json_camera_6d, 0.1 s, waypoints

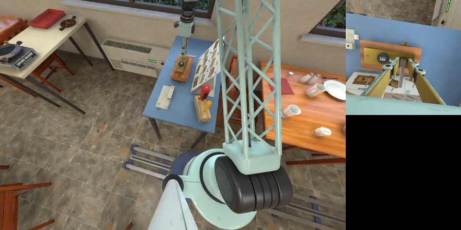R 93 -525 972, 0 42 91, 27 -87 41, 33. Base. Camera 792, 0 -43 -90
{"arm": {"position": [0.093, -0.525, 0.972], "rotation": [-0.963, -0.244, 0.116, 0.271, -0.872, 0.407], "gripper": 0.033}, "base": [0.000, 0.000, 0.000]}

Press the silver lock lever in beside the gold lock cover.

{"arm": {"position": [0.097, -0.521, 0.899], "rotation": [-0.963, -0.246, 0.110, 0.270, -0.870, 0.412], "gripper": 0.034}, "base": [0.001, 0.000, 0.000]}
